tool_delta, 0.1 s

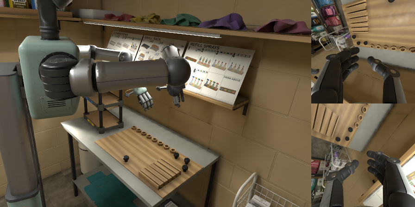R 151 412 1073, 33 87 36, 8 -41 91, 20, tips 0 -20 145, 23 18 146, 0 18 146, -23 18 147. L -25 483 1150, 46 87 -18, -45 40 80, 20, tips 0 19 145, 23 -18 146, 0 -18 147, -23 -18 146. Base. Camera 1619, 2 37 93, 100 -6 0

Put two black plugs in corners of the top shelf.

R502501499500500500499t500499500i500500500m500500500r500500500 L501501499500500500499t500500501i500500500m500500500r500499500 B507489492
